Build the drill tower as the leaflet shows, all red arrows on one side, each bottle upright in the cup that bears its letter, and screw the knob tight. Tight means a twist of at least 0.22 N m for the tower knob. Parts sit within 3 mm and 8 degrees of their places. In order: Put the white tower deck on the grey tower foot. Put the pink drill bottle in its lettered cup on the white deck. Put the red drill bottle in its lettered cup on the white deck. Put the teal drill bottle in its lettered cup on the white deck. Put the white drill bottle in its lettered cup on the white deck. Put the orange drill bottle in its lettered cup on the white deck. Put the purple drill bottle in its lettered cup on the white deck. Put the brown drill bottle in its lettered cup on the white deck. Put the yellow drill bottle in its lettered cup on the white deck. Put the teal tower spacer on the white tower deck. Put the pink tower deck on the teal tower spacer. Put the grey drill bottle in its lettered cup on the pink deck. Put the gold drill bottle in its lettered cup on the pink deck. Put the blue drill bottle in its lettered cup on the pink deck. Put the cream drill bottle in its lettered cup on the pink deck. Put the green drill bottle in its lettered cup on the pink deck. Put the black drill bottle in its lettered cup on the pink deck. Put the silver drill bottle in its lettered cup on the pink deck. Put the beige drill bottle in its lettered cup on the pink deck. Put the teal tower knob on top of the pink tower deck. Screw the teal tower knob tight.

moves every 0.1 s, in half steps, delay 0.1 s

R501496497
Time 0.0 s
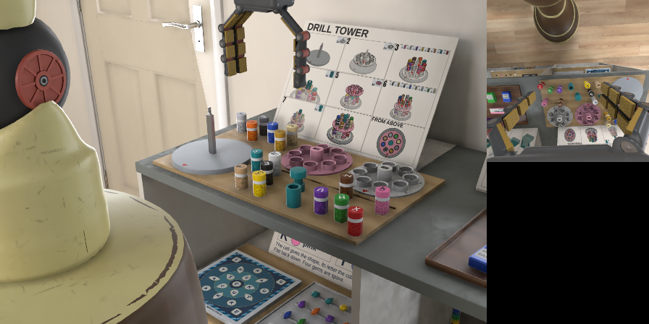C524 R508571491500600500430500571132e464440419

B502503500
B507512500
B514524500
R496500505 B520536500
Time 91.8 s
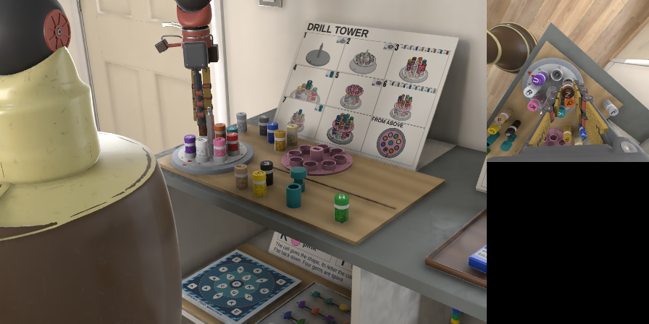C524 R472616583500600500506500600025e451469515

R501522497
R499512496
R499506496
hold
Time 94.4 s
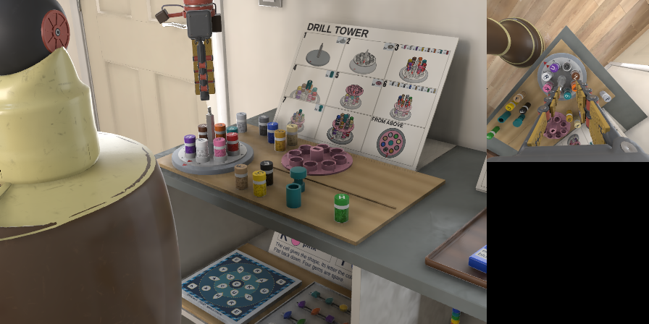C524 R477597574500600501494499600036e451457502

R552496392499458498500
R553498389499458498500
R552498392498458501500
R554502394498456501500
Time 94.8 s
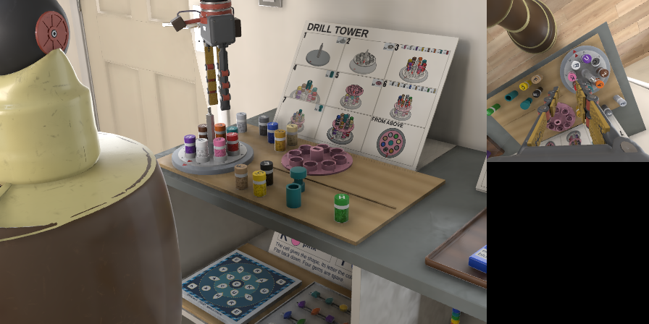C524 R487597553500600501466499594036e454451490

R554516394499456498500
R551534398499460498500
R542558409499464498500
R537572427499470498500
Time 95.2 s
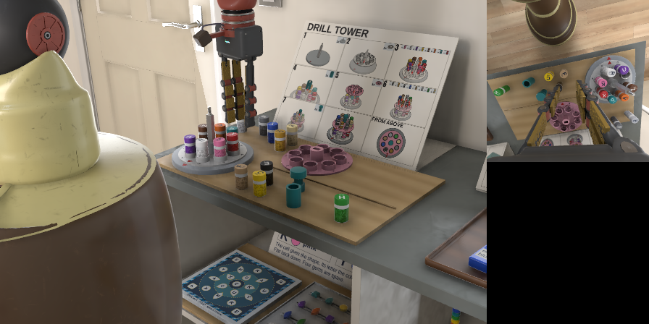C524 R498601532499600501439499579036e459449480

R523572448499480498500
R513560469499490498500
R505536487499496498500
R501516494499498498500
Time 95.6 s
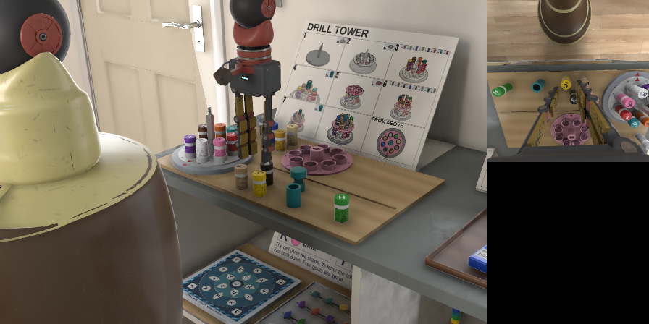C524 R504615521499600501427499569036e468456482

hold
R499498496
hold
R501498497
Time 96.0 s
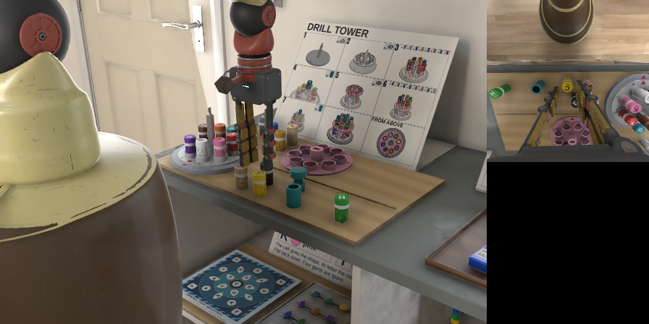C524 R504618521500600500427500568036e469457483

hold
hold
R501506497
R501514497
R499526496
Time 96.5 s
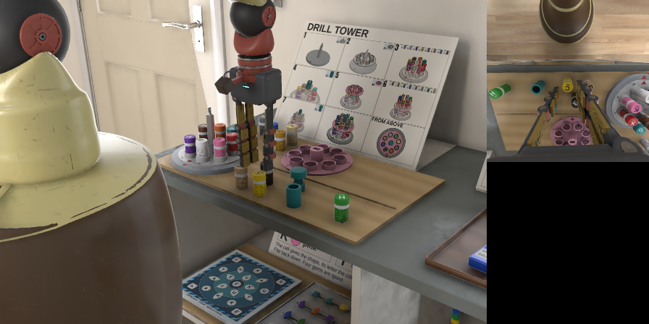C524 R504618521500600500427500568036e469458483

R499530498
R498526497
R501516497
hold
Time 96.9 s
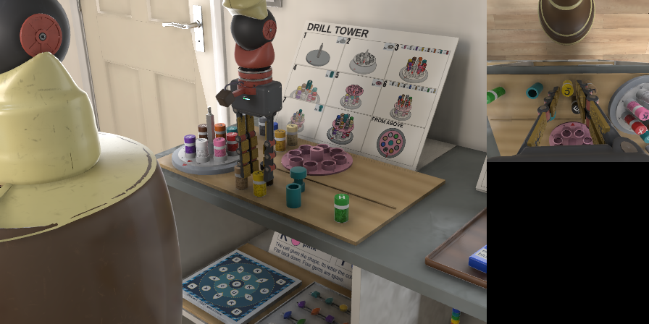C524 R504625520500600500427500568036e472462487

hold
hold
R499498498500500500481
R499498498
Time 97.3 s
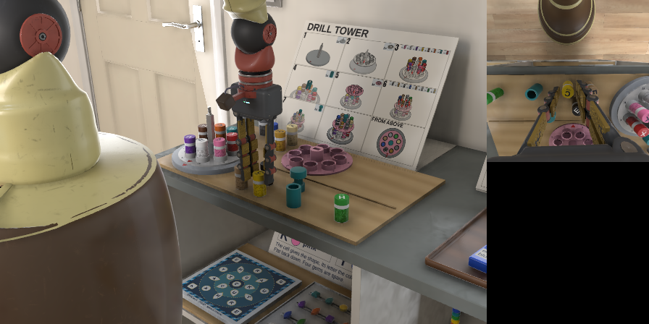C524 R504625520500600500427500568036e473462487

hold
hold
hold
hold
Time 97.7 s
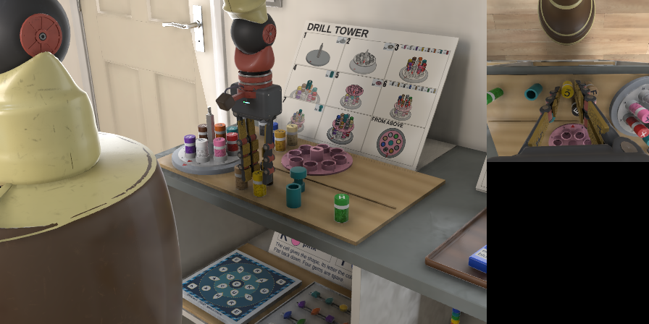C524 R504625521500600500427500568027e473462487

hold
hold
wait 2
R501490497
R501480497
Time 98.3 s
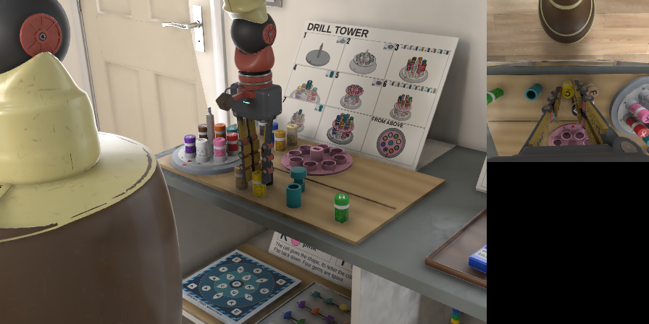C524 R504625520500600500427500568025e473462487

R501460497
R497440499
R493422507500498500500
R486412519500496500500
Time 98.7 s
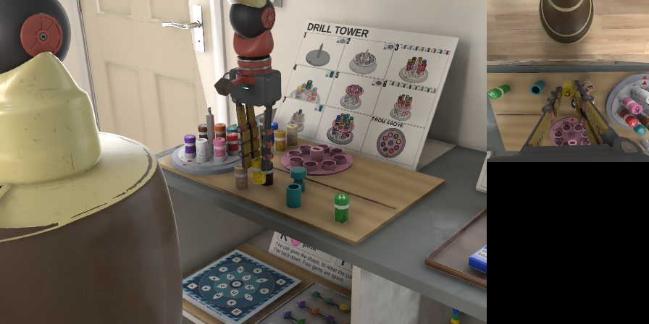C524 R504616521500600500427500568025e469458483

R473408538500492500500
R462410557498488501500
R448418576498486501500
R441428588499484503500
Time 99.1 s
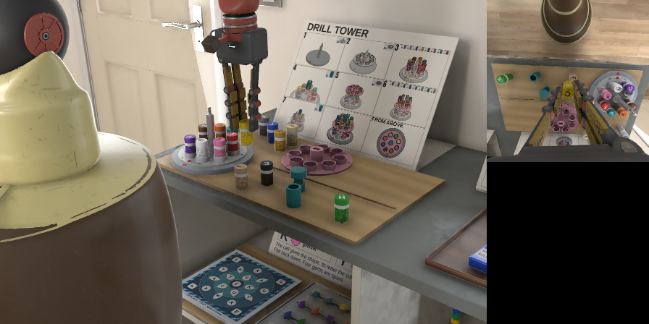C524 R496596532501600500422501562025e456447478

R435450593501482502500
R434472595501480502500
R433488594501480502500
R434496595501482502500
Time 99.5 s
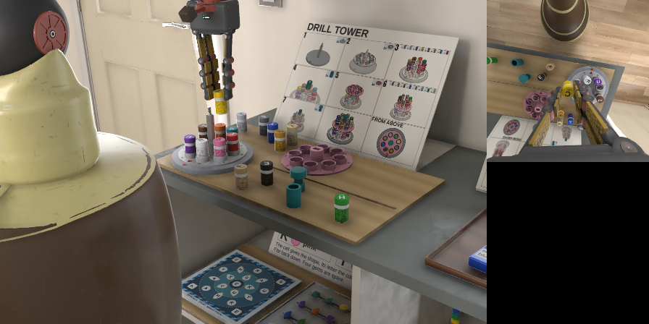C524 R484590549501600499415501553025e451446483

R436498591501482502500
R439500588502482503500
R446508573504486502500
R457520558503488501500
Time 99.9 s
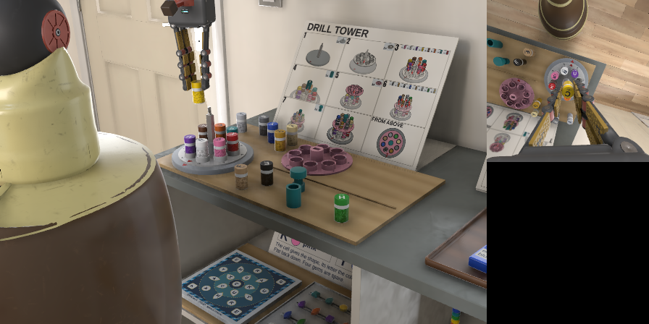C524 R470590570500600499409501541025e446451496

R471542536
R486560522501496502500
R494566506
R498554501503498501500
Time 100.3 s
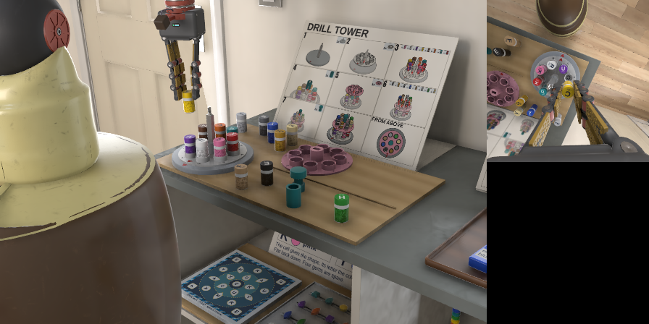C524 R466599576500600499407500537025e445456503

R499534496
R498514494
R499502496
hold
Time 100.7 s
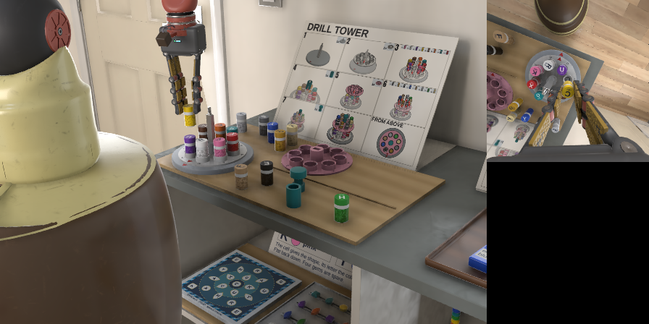C524 R466606576500600500407500537025e446460506

hold
hold
hold
hold
hold
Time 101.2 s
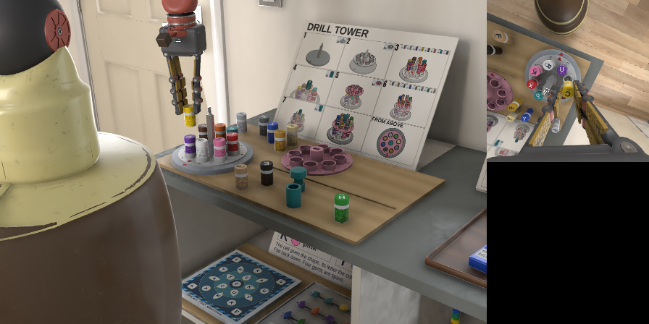C524 R466606576500600500407500537025e446461507

R501504497
R499516498
R499534498
R499544498
R499546496
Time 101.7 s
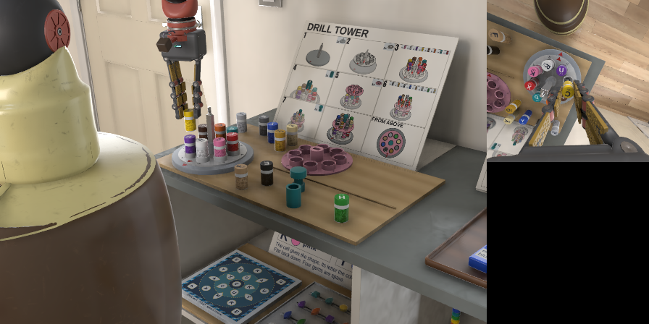C524 R466612576500600500407500537025e447465510

R499540496
R499530496
R501522497
R501512497
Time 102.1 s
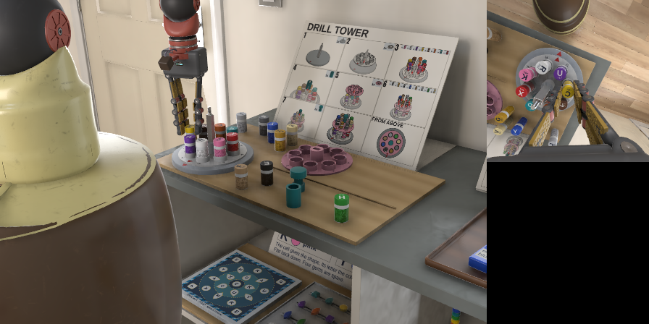C524 R466620576500600500407500537025e448469513

R501506497
hold
hold
R501502497500500500515
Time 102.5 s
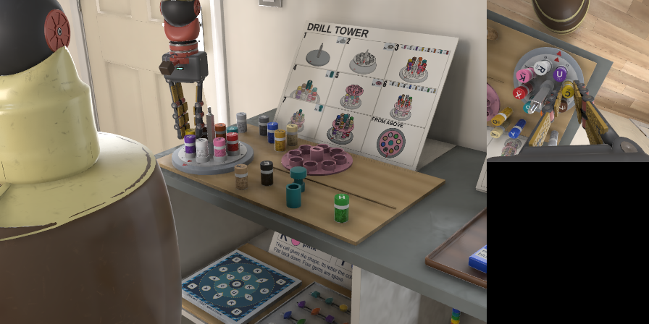C524 R466621576500600500407500537025e449469514

R501502497500500500511
hold
hold
hold
hold
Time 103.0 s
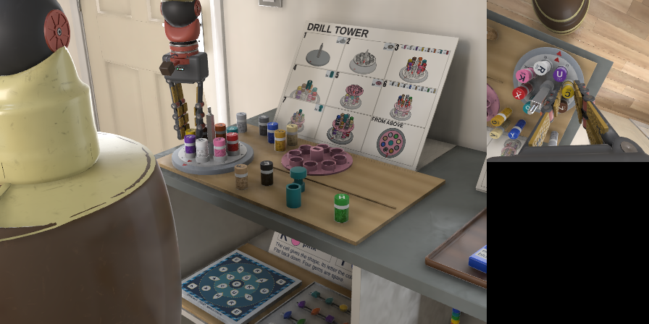C524 R466622576500600500407500537030e449470514

R498494497
hold
hold
hold
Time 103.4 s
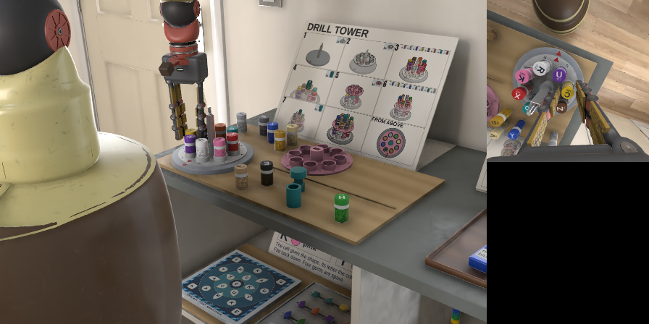C524 R466622576500600500407500537036e448470514

hold
R501490497
R501478497
R501454497
R501432497
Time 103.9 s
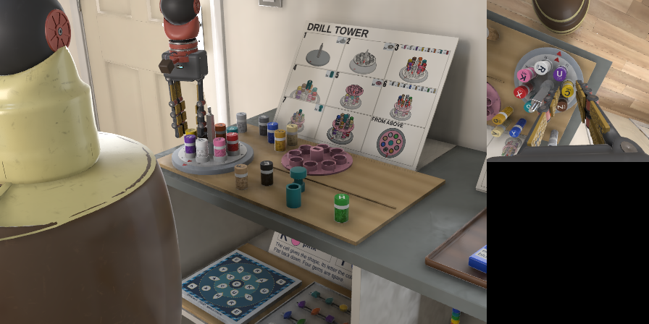C524 R466619576500600500407500537036e448469513

R501414497
R501412497
R503424493
R509442489
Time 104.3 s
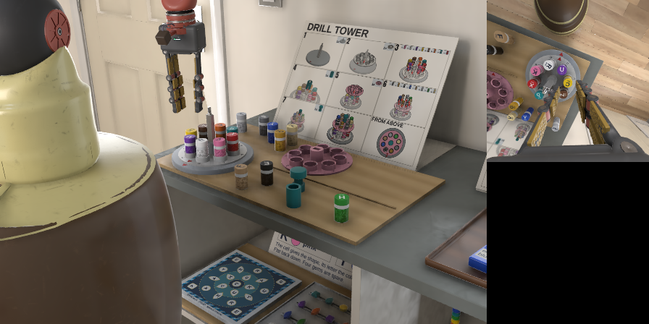C524 R466601576500600501407500537036e446458504

R521466474
R535484455500502500504
R551494432
R564494416
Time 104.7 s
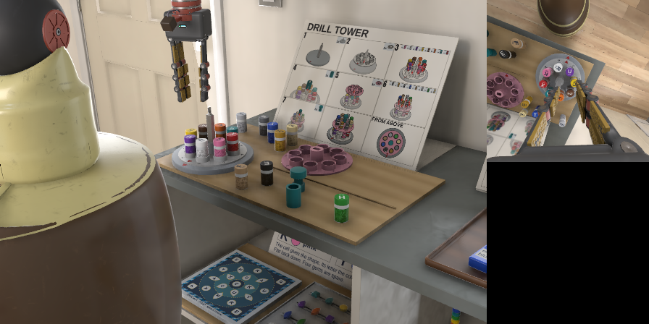C524 R471597570500600501407500537036e447455499

R571496406
R575496403
R576498402497500499500
R576498402
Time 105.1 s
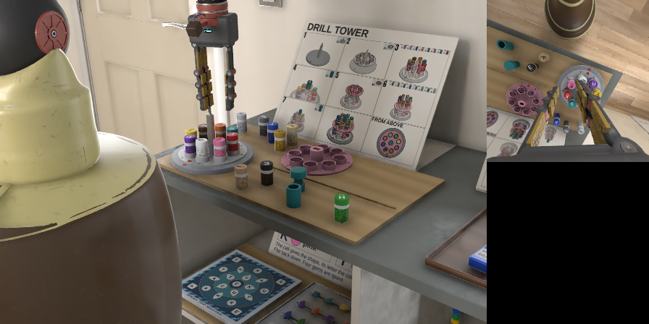C524 R486597551499600501407499538040e453451489

R576498402
R576500402
R575514401
R575530401
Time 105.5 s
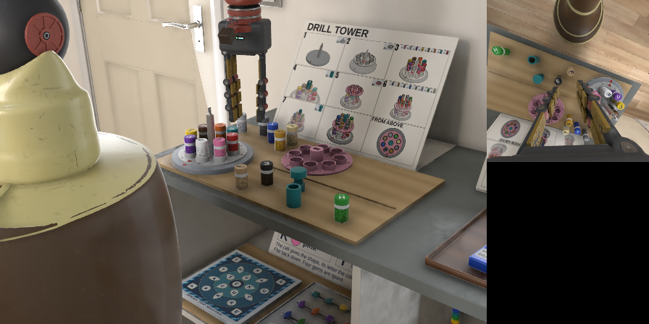C524 R502598531499600501407499538040e459448480

R571556406
R568572415
R553576432499502498500
R538562450
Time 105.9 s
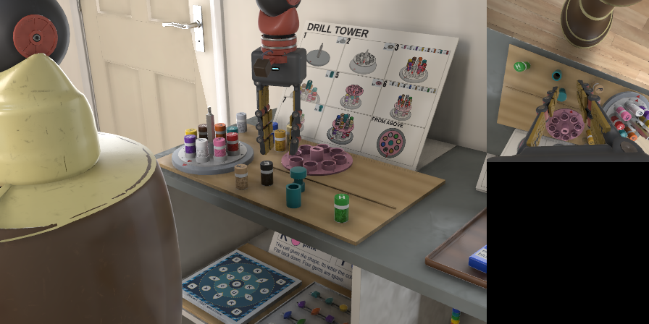C524 R516610513499600501407499538040e470453476

R520538469
R509516484
R502502496
R499500498
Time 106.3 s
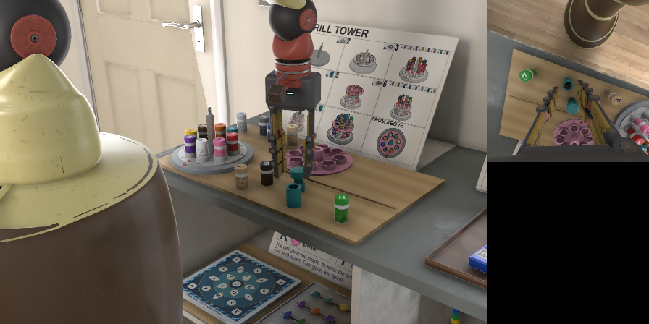C524 R520618508499600500408499538040e478458476

hold
hold
hold
hold
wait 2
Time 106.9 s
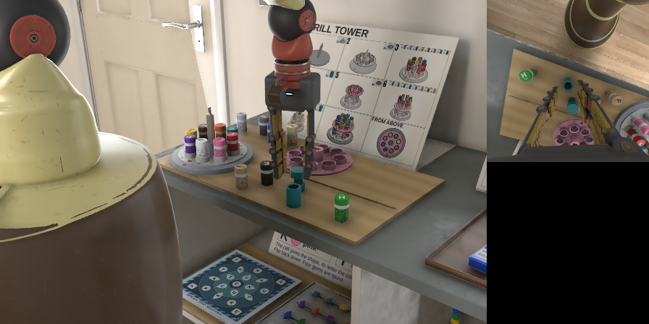C524 R520618508500600500408500538040e478458476

hold
R497498499
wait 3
R501502497
R501508497
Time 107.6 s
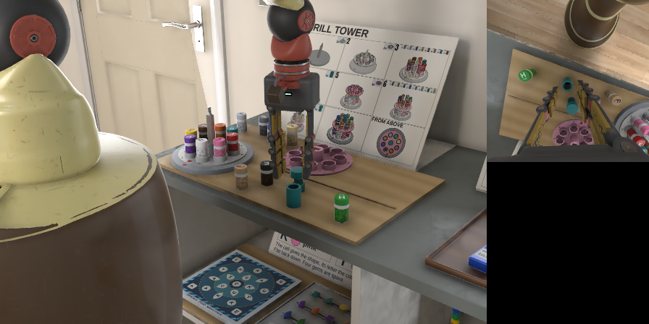C524 R520618508500600500408500538040e478458476

R498518497
R498524497
R498526497
R499522498
